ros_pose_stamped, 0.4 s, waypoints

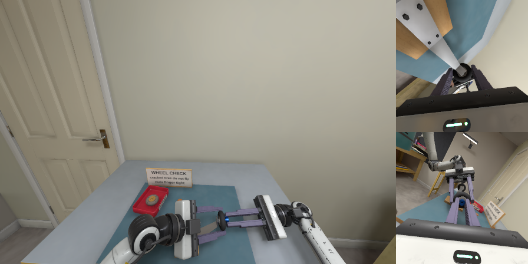R 456 -188 93, 12 99 -1, 90 -10 41, 18. L 461 -155 91, 27 -85 -45, 77 -8 63, 58. Base. Camera 161 -18 537, 92 -19 -35, -20 -98 0
right_pose: {position: {x: 0.4557, y: -0.1880, z: 0.0934}, orientation: {x: -0.418, y: -0.574, z: -0.613, w: 0.347}}
right_gripper: {position: 0.0177}
left_pose: {position: {x: 0.4608, y: -0.1555, z: 0.0913}, orientation: {x: 0.726, y: 0.443, z: -0.124, w: 0.511}}
left_gripper: {position: 0.0578}
base: {forward: 0.0000, left: 0.0000, turn_left: 0.000}

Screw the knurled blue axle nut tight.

right_pose: {position: {x: 0.4553, y: -0.1878, z: 0.0929}, orientation: {x: -0.623, y: -0.332, z: -0.403, w: 0.582}}
right_gripper: {position: 0.0117}
left_pose: {position: {x: 0.4608, y: -0.1553, z: 0.0912}, orientation: {x: 0.726, y: 0.443, z: -0.124, w: 0.511}}
left_gripper: {position: 0.0476}
